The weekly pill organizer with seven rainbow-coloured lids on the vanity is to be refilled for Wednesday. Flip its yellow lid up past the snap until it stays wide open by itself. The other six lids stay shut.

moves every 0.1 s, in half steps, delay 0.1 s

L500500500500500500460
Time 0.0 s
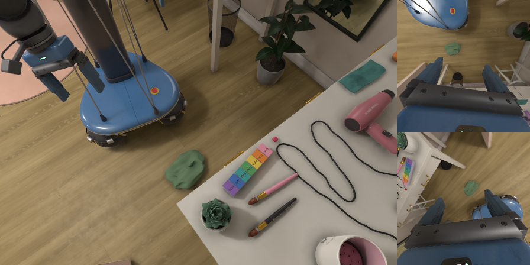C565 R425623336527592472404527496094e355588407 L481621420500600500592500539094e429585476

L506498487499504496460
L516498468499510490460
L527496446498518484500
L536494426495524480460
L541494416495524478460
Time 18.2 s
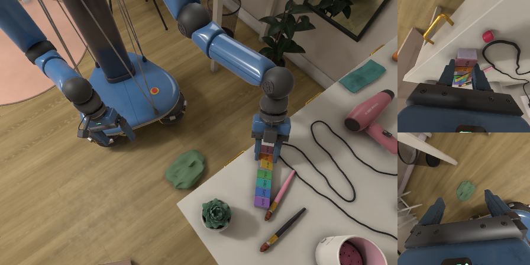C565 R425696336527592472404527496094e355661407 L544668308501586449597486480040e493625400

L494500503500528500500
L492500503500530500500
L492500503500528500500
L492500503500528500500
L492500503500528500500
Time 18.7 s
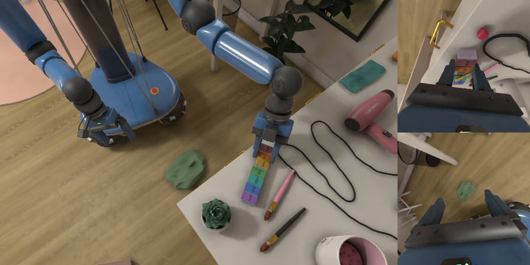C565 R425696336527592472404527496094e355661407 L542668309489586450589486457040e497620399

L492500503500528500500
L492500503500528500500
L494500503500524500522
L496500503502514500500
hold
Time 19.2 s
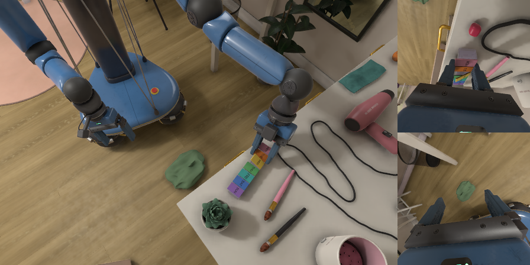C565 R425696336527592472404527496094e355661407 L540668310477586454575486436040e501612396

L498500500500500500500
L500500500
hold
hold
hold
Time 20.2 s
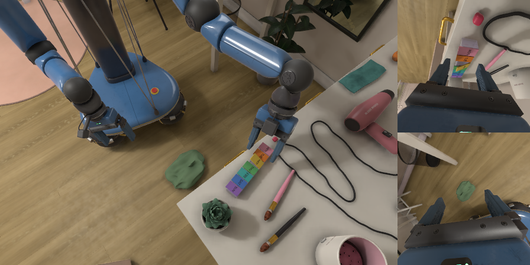C565 R425696336527592472404527496094e355661407 L539660310480584450581486444062e499617398

L486474502489466510492
L484478500491466509500
L484482500491466507500
L484484502489466508500
L486486502489466508500
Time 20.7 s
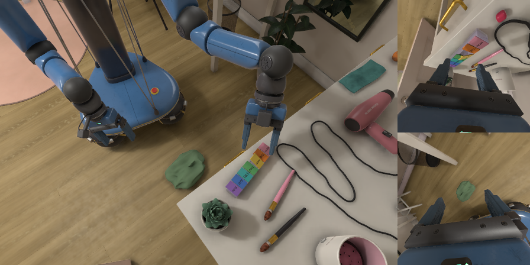C565 R425696336527592472404527496094e355661407 L535654310493578438596489475062e491631405

L484490500491466507500
L484494500491464507500
L484496498491464507500
L484496498491466507500
L486498498491466507500
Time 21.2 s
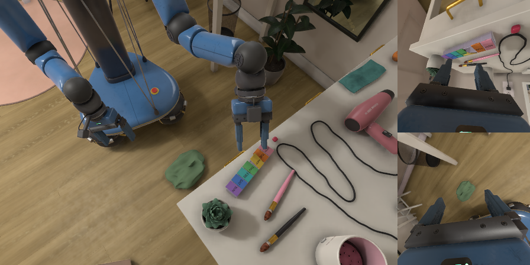C565 R425696336527592472404527496094e355661407 L531652310509572431600495509054e482640410

L486502498489466506500
L486506498489466506500
L486506498491466507500
L488506498491464507500
L489510495491464507500
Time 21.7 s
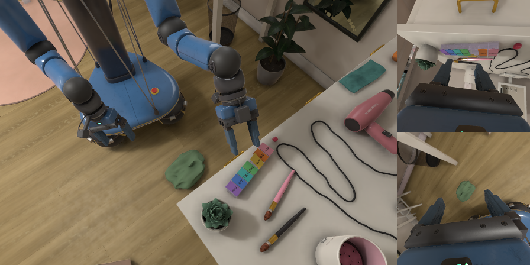C565 R425696336527592472404527496094e355661407 L527653310528567431591504540054e474646413

L491510495491466507500
L492512497491466507500
L493512495489464508500
L493514493489464508500
L495514495491466507500
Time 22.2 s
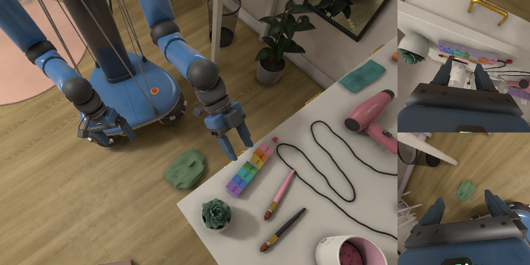C565 R425696336527592472404527496094e355661407 L525656308546563437572515568054e467648413

L497514496491466507500
L497512494489466508500
L497512494491466507500
L499512494491464507500
L501512494491466507500
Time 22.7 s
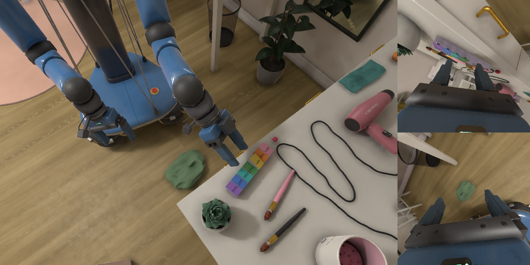C565 R425696336527592472404527496094e355661407 L524660307560562449545526585054e464647410

L503510495493472505500
L503508495494480503500
L502504498496488503500
hold
hold
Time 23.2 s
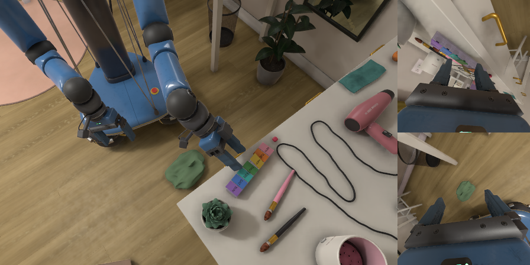C565 R425696336527592472404527496094e355661407 L525662306567561459526532591054e463644405

L511508492
L522514483
L524510481500502500500
L518504485
L511506492506506497500
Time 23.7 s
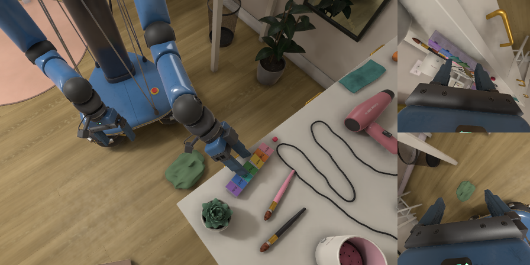C565 R425696336527592472404527496094e355661407 L529665303567562458527532591054e465641402

L505508495511510492500
L502506498517514490500
L502508498521516489500
L504508497525516491500
L504508497527516490500
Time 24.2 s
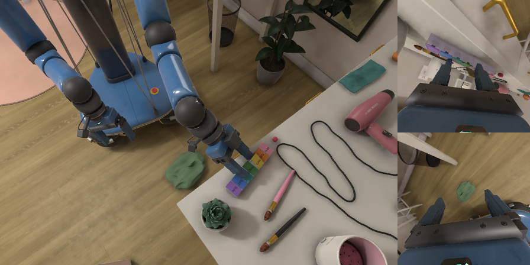C565 R425695336527592472404527496094e355661407 L530664301567561458539518590054e466640401

L504508497527520492500
L505508495525524495500
L505510495524526497500
L505512495520526499500
L505512495516524502500
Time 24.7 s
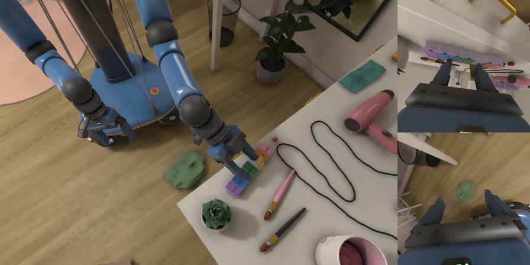C565 R425695336527592472404527496094e355661407 L531663299563565457558498581054e467637398

L503512495517524504500
L505514495515526504500
L505514495513526504500
L504514497511526507500
L504516497509524509500
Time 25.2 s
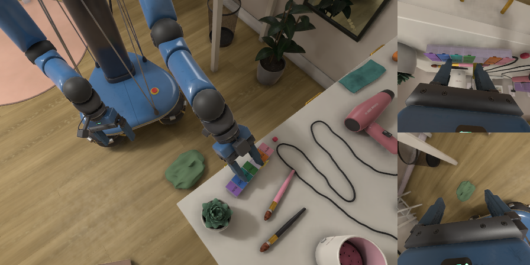C565 R425695336527592472404527496094e355661407 L532663297550571451575492565054e472636398

L502516500507516505500
hold
L500514502504502501500
hold
hold
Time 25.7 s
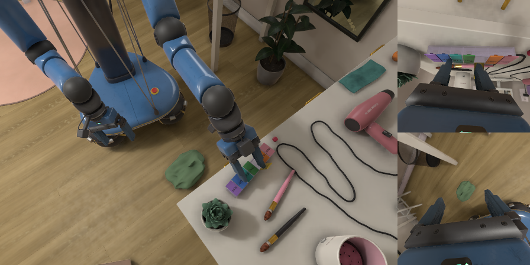C565 R425695336527592472404527496094e355661407 L533663296543573447581494558054e474635398

L493494509
L486472516502502498540
L471452526493500491500
L455448540488500485500
L446454550488500485500
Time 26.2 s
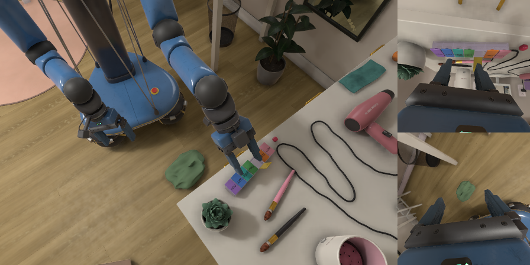C565 R425696336527592472404527496094e355661407 L528656301546570445581492558054e472638401

L446464550488500487500
L455476542490500489500
L466484531495500493500
L482492517
hold
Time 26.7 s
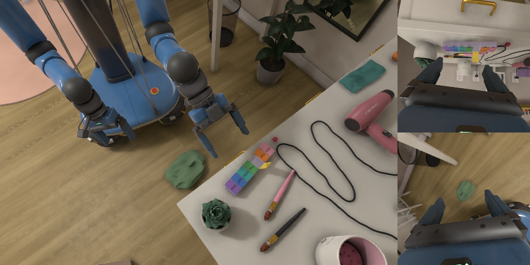C565 R425696336527592472404527496094e355661407 L517649312552561440580489558094e462649414

hold
L500500500
hold
hold
hold
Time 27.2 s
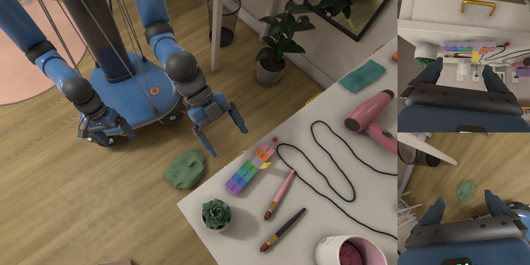C565 R425696336527592472404527496094e355661407 L516648312552561440580489559094e462650414

hold
hold
hold
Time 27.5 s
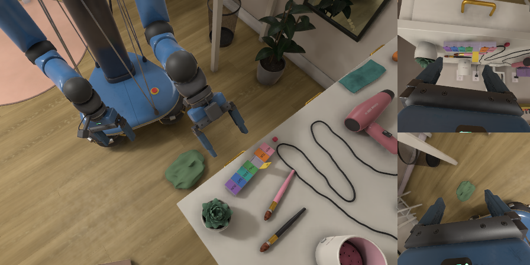C565 R425696336527592472404527496094e355661407 L516648312552561440580489559094e462650414

hold
hold
hold
hold
hold
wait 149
done
